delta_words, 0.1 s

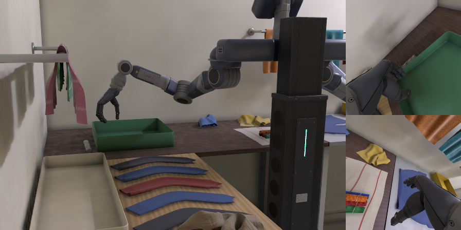R 667 294 1911, 0 100 0, 7 0 100, 96, tips 15 -12 123, 21 106 124, 4 106 125, -13 107 122, -28 104 102. L -276 338 1676, 22 98 3, 96 -22 18, 40, tips 15 -19 125, 21 -74 126, 4 -75 126, -13 -75 122, -28 -77 110. Base. Camera 468, 0 19 98, 100 0 0

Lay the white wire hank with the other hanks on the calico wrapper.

R right 0 tipaway 0 L left 4 down 1 close 2t500498500i500501500m500502500r500502500l500501500 B500500500
